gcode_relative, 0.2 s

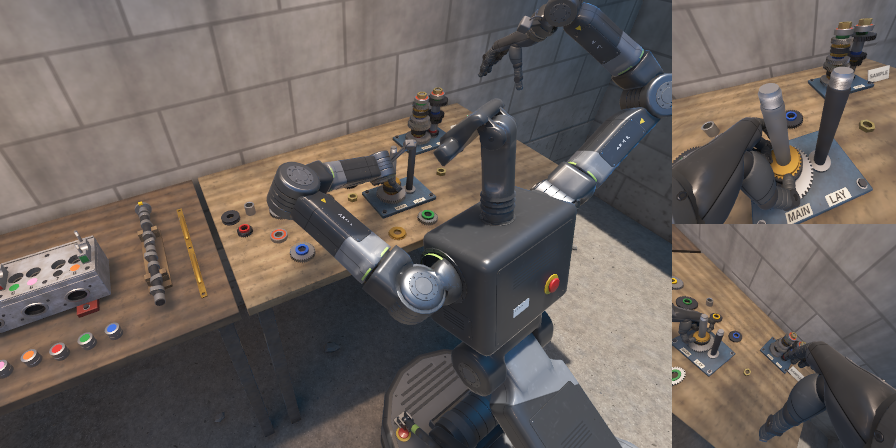R 369 -345 382, 0 0 -100, 100 0 0, 96, tips 15 -12 123, 21 106 124, 4 106 125, -13 107 122, -28 104 102. L 508 -107 69, -8 -49 -86, -99 17 0, 29, tips 17 -18 107, 16 -78 108, 6 -45 63, -10 -42 56, -22 -41 51. Base. Camera -253 606 842, 62 -40 -67, -58 -81 -5

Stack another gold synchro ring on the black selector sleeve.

T2 G91 G1 X0.0 Y-0.1 Z-0.9 A0.0 B0.0 C0.0 S13.5
T2 M100 (thumb) 0.2 0.2 1.0
T2 M100 (index) -0.5 -0.6 1.0
T2 M100 (ring) 0.4 -1.1 -1.1
